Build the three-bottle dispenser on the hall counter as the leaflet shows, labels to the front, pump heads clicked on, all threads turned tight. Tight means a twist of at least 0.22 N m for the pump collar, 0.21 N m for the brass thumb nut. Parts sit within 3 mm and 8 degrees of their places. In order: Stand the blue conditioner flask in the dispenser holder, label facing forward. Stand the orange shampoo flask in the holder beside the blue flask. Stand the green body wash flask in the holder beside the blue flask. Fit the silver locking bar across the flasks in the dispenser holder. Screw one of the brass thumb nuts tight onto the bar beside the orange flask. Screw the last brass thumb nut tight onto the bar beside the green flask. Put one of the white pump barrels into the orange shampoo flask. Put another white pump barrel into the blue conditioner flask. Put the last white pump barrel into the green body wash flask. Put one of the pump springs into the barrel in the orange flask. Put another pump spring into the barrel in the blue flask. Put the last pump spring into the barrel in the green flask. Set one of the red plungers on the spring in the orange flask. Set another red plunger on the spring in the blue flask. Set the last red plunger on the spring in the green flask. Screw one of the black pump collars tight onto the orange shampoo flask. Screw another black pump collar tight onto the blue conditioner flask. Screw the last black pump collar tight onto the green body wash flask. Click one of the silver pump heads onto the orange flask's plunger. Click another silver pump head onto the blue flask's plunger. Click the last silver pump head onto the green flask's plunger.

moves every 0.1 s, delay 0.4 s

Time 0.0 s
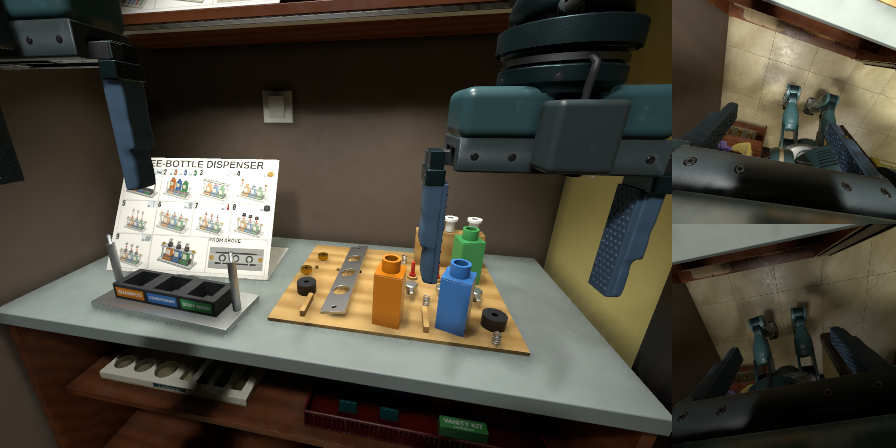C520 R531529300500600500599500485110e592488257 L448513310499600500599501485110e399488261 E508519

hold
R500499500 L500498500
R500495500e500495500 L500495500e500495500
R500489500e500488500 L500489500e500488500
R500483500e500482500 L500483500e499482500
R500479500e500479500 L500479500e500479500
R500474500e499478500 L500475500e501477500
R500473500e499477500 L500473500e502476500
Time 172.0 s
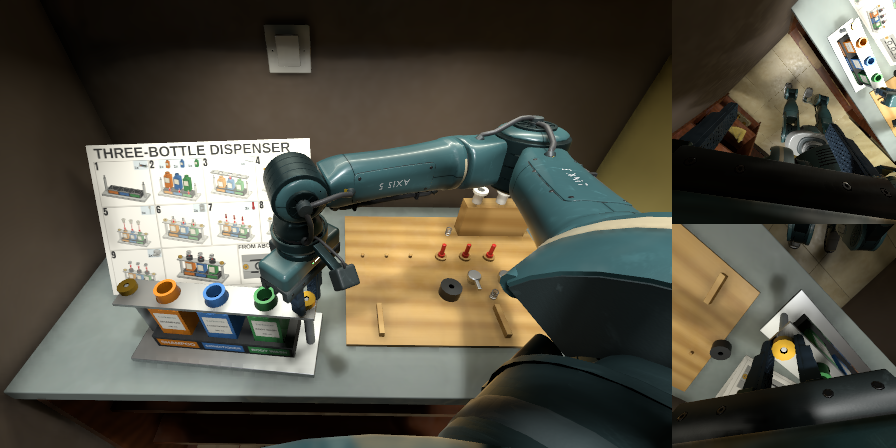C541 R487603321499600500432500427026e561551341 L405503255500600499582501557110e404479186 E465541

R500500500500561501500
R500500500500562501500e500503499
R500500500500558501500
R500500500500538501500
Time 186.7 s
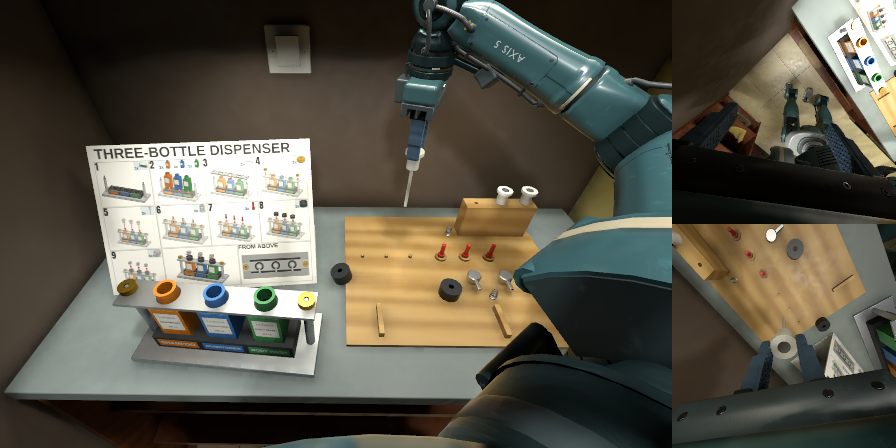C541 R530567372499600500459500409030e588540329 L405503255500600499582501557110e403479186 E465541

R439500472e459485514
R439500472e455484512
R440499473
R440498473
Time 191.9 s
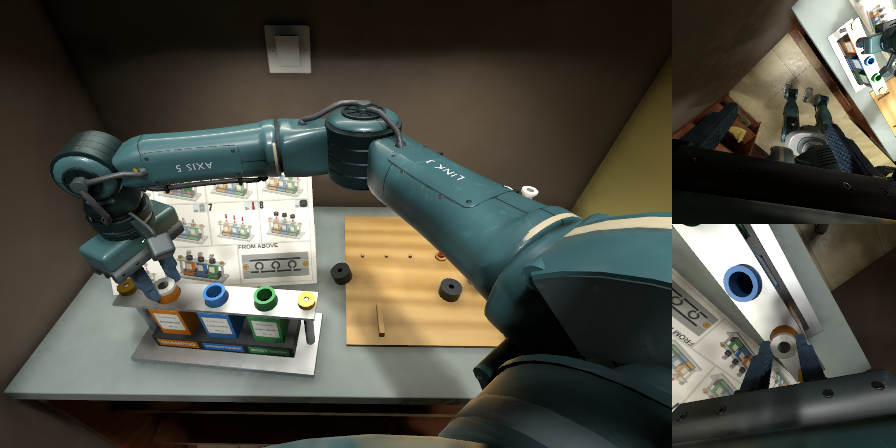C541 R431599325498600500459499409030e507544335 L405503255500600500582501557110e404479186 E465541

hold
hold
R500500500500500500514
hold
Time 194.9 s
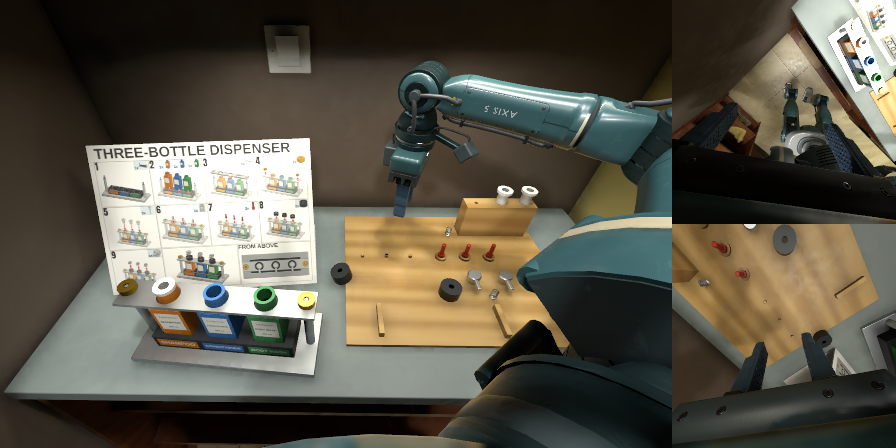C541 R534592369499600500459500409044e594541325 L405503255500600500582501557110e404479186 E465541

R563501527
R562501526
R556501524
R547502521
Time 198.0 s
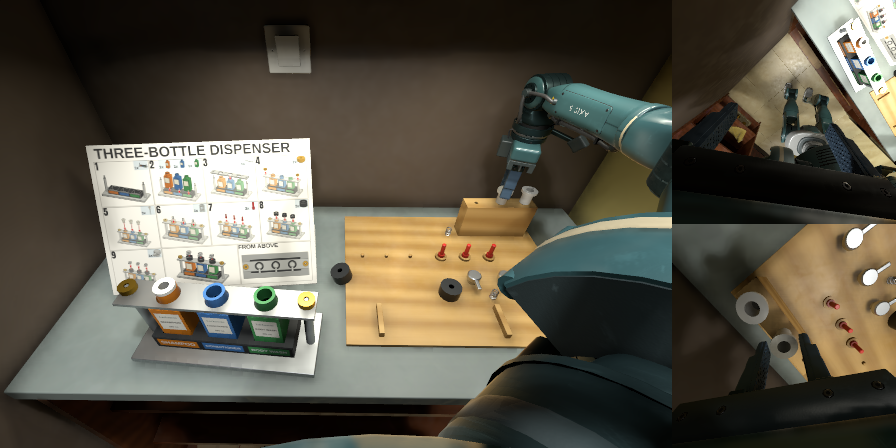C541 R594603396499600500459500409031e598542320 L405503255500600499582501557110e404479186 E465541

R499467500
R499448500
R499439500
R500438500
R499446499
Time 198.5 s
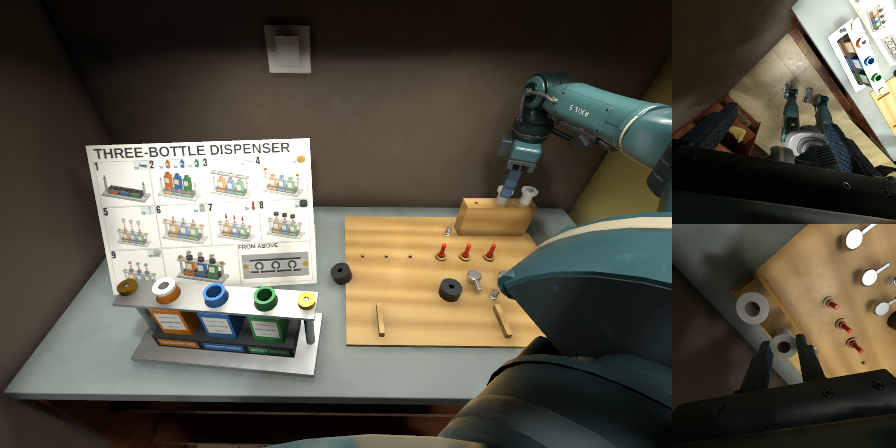C541 R594599396499600500459500409030e599541320 L405503255500600499582501557110e404479186 E465541

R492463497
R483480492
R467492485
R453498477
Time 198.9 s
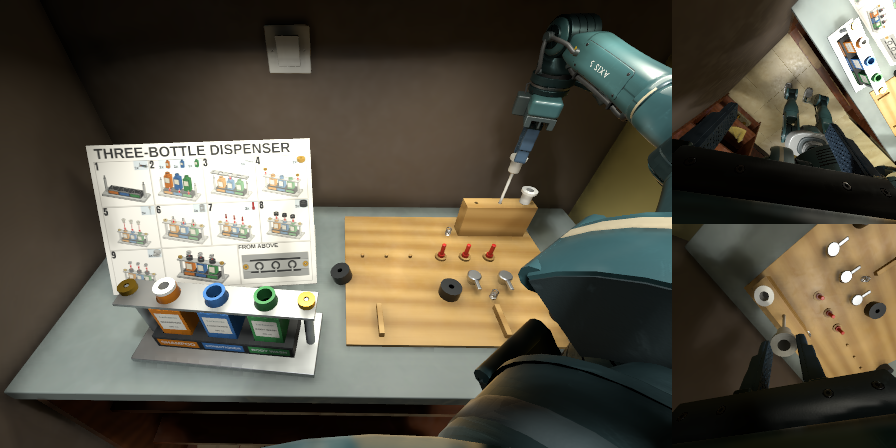C541 R594575396499600500459500409030e596538323 L405503255500600499582501557110e404479186 E465541

R444500472
R438500469
R436500469
R436501468500500501500
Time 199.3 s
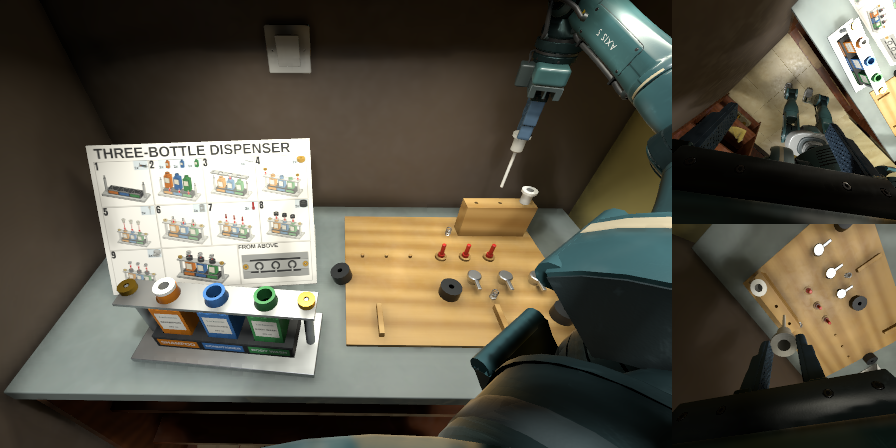C541 R584567391500600500459500409030e598538320 L405503255500600499582501557110e404479186 E465541

R437501469
R436501469e486497513 Le500500500
R436500469
R436500469
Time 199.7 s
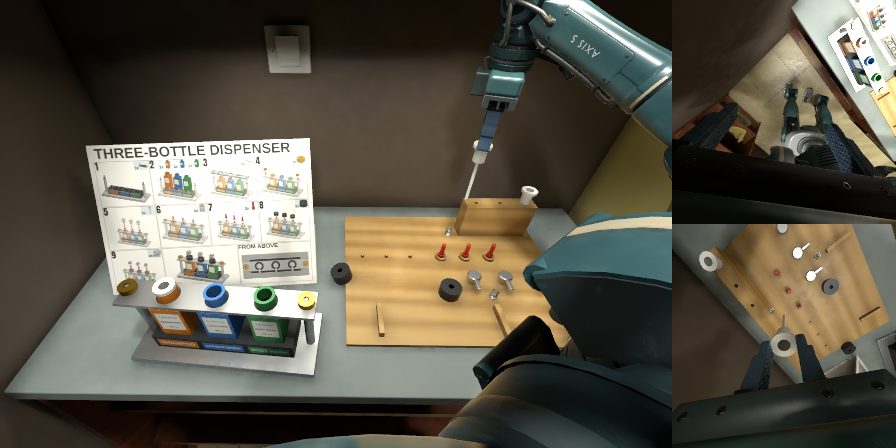C541 R560567378500600500459500409030e599538320 L405503255500600499582501557110e404479186 E465541

R435501468
R436500468
R436499468500500501500
R438500469e456494522
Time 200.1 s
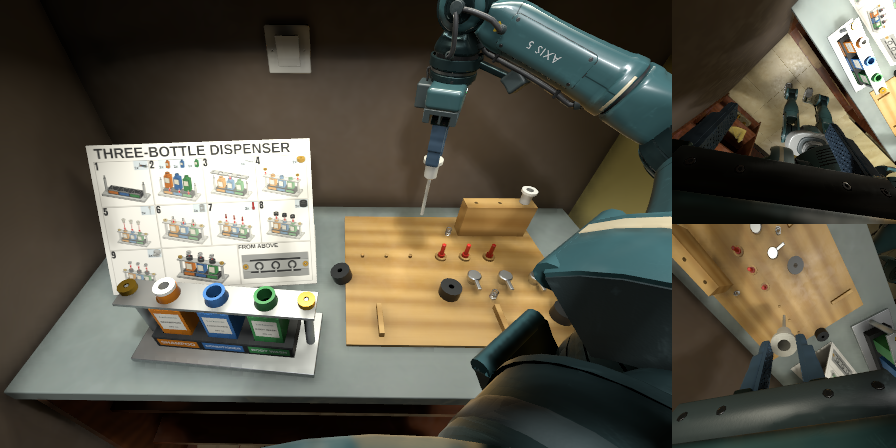C541 R537567367500600501459500409030e594537324 L405503255500600499582501557110e404479186 E465541

R438499470e454486519
R437497469e449480516
R438496470e446480512
R438496469e442483508
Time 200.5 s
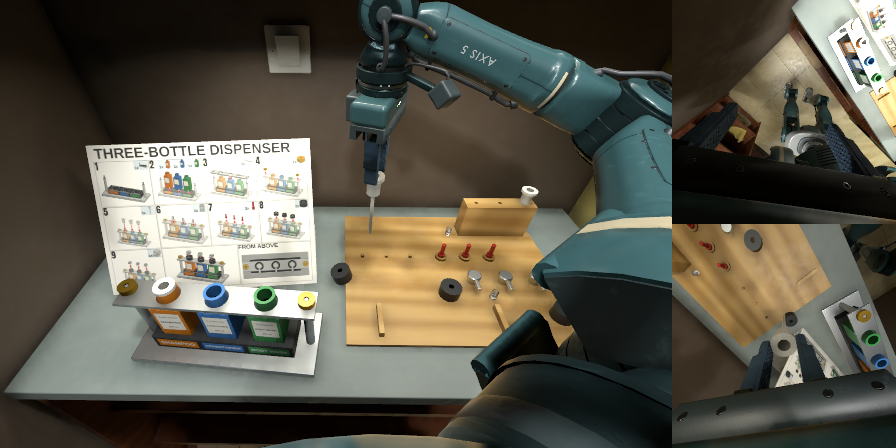C541 R508567352500600500459500409030e575537337 L405503255499600499582501557110e404478186 E465541

R438496470
R440496471500500501500
R446497473
R455500478
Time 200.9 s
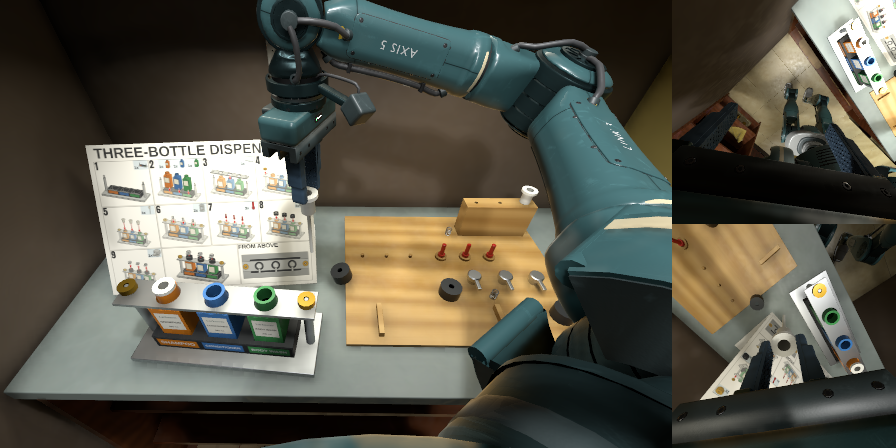C541 R485566341500600500459500409030e558530341 L405503255499600499582501557110e404478186 E465541

R468505484
R480508490
R491507496
hold
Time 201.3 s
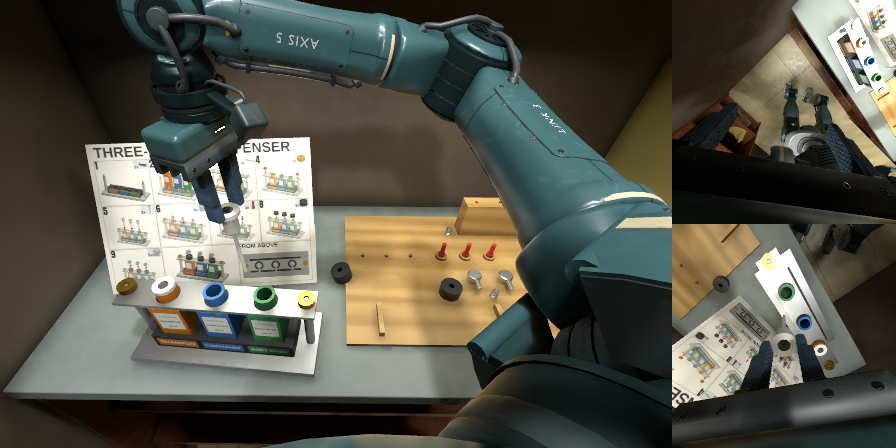C541 R461564328500600500459500409030e534526342 L405503255500600499582501557110e404478186 E465541

hold
hold
hold
hold
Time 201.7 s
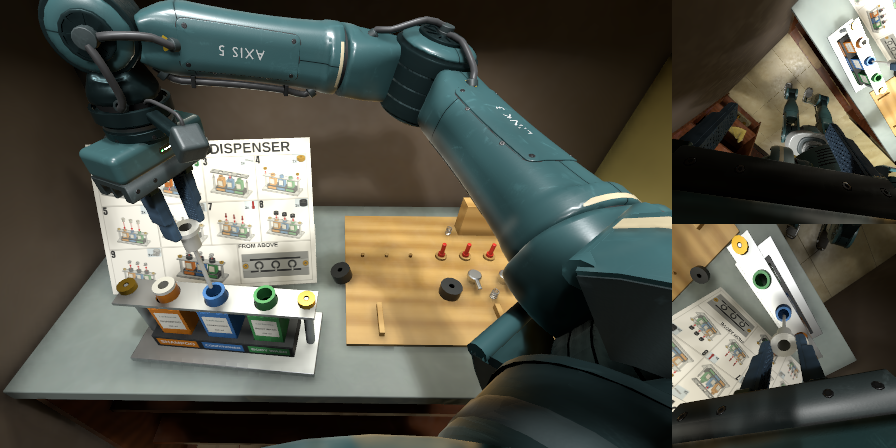C541 R451566323499600500459500409030e524526340 L405503255500600499582501557110e404478186 E465541

hold
hold
R501500500
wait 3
R501516499 Le498495498
R503532498
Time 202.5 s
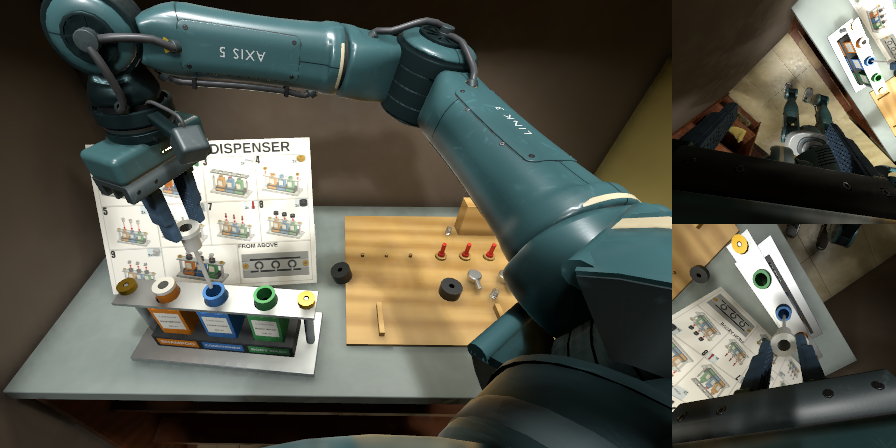C541 R451566324499600500459500409030e524526340 L405503255500600499582501557110e404478186 E465541

R503544498
R502546500
R500538500
R500528499
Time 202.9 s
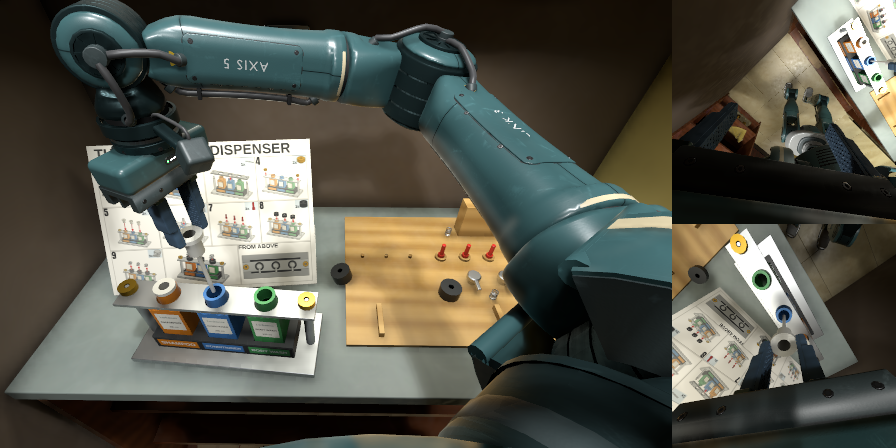C541 R452574323499600500459500409030e525530341 L405504255499600499582501557110e403479185 E465541

R500514499
R500505500
hold
hold
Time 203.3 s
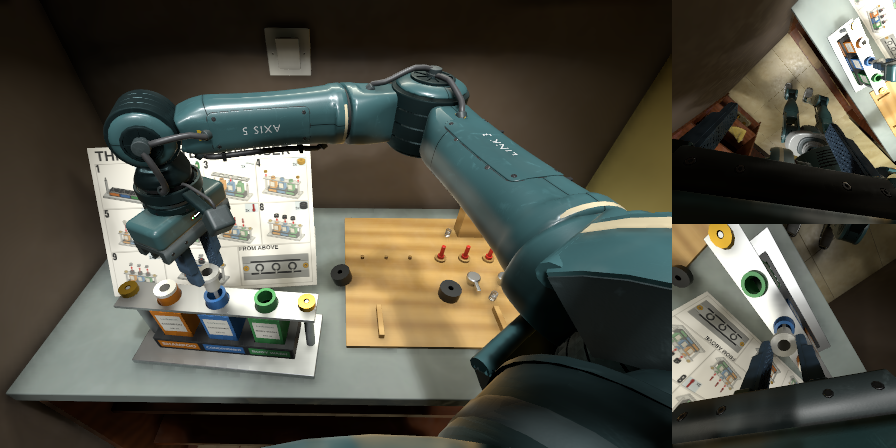C541 R452590323499600500459499409030e526538341 L405504255500600499582501557110e403479185 E465541

hold
R500501500
R500503501
R500505501
R499505501
R500504500
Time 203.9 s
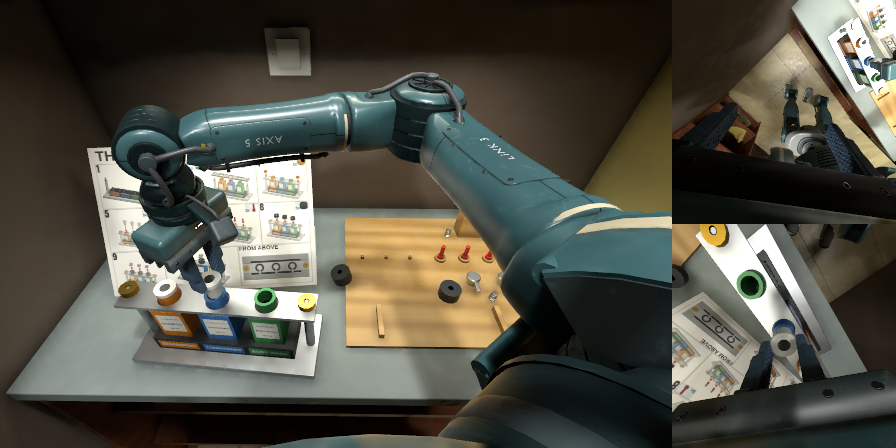C541 R452591323499600500459500409030e526539342 L405504255500600499582501557110e403479185 E465541

R500504500
R500504500
R500505500
R500505500
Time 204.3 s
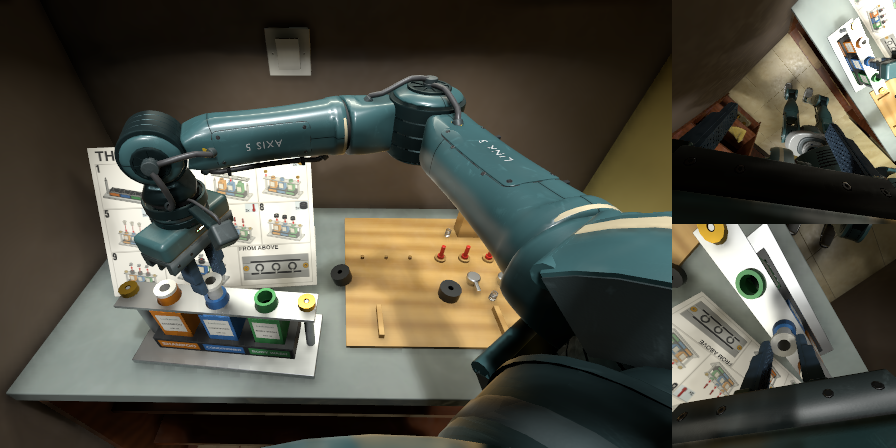C541 R452593323499600500459500409030e526539342 L405504255500600499582501557110e403479185 E465541

R500506500
R500506500
R500506500
R500506500
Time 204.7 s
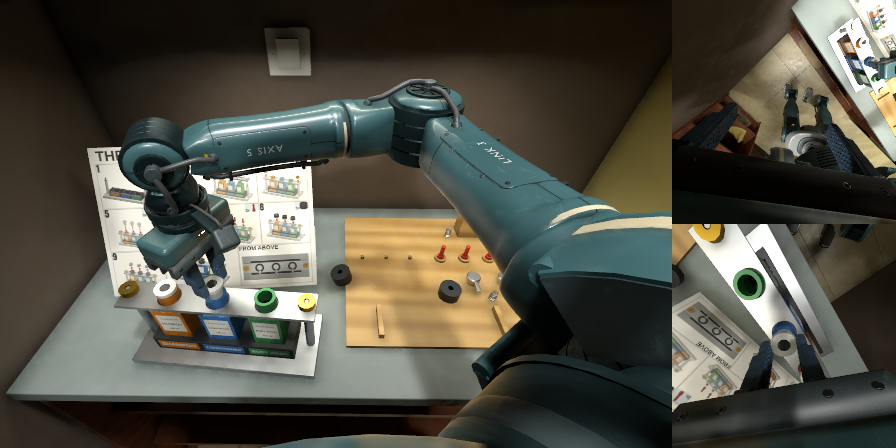C541 R452595323499600500459499409030e526541342 L405504255500600499582501557110e403479185 E465541

R500506500
R500506499
R500506499
R500506500
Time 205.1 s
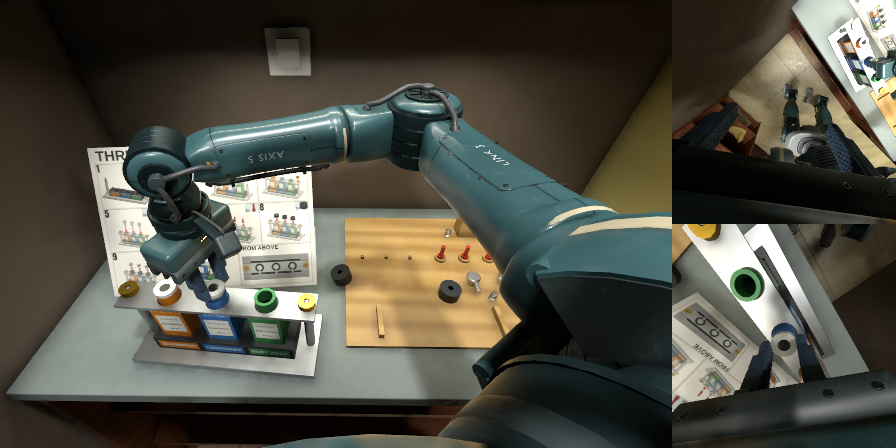C541 R452597323499600500459500409030e526541342 L405504255500600499582501557110e403479185 E465541

R500506500
R500500500
hold
hold
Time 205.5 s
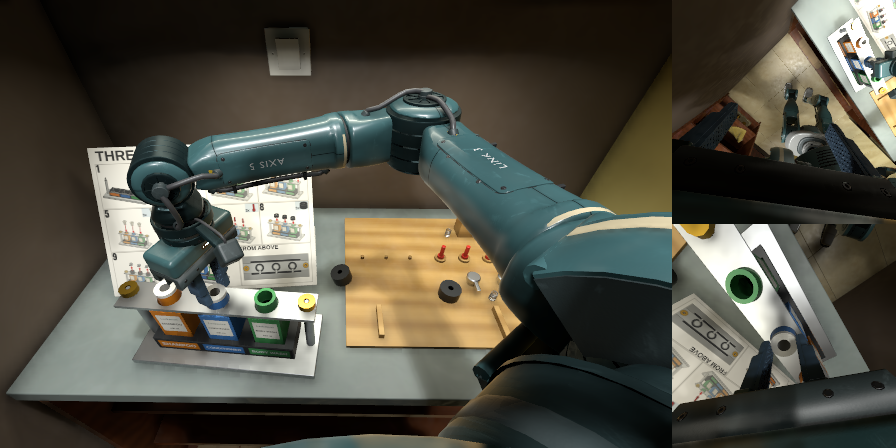C541 R452600323499600500459500409030e526543341 L405504255500600499582501557110e403479185 E465541

hold
hold
hold
R500500500500500500514
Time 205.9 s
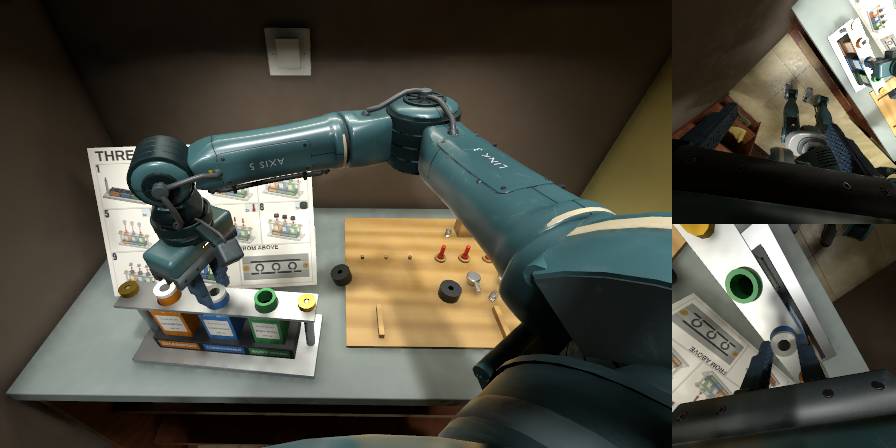C541 R452599323499600500459499409030e526543341 L405504255500600499582501557110e403479185 E465541

hold
hold
hold
hold
hold
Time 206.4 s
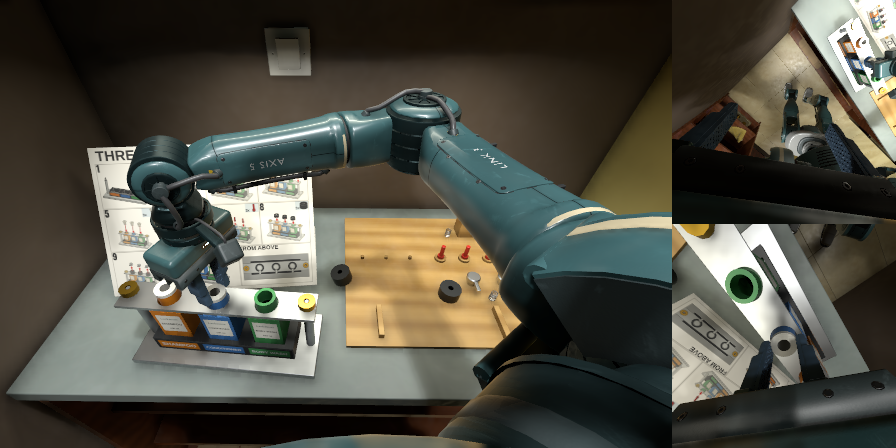C541 R452600323499600500459499409039e526543341 L405504255500600499582501557110e403479185 E465541

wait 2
R506488503
R515478507
R534480516500499500500
R551491523500498499500
R561497528
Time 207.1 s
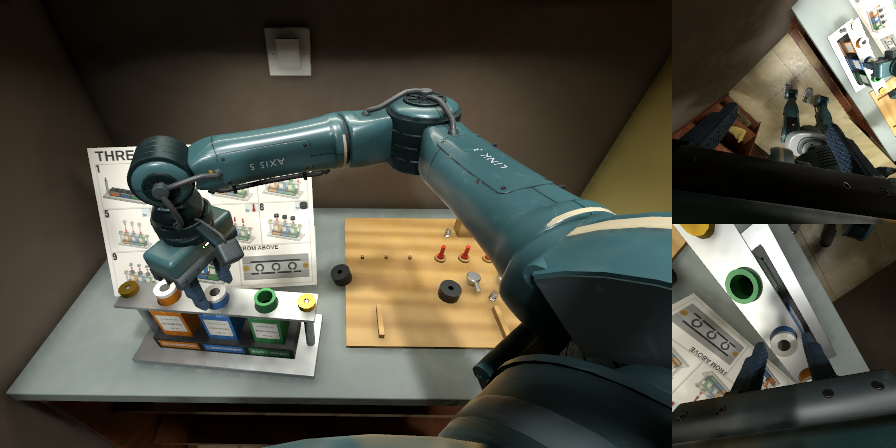C541 R453598324499600500459500409044e527542342 L405504255500600499582501557110e403479185 E465541

R562500528499498500500
R561501527499498500500
R562501528500498499500
R562500528500498499500
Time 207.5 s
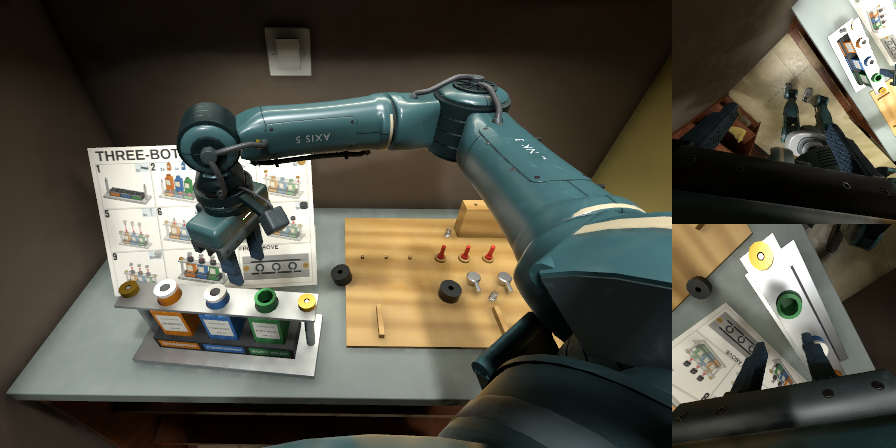C541 R468593331499600500461500408044e539540343 L405504255500600500582501557110e403479185 E465541

R561500528500498499500
R561500528500498499500
R562501528500498499500
R562500528500498500500
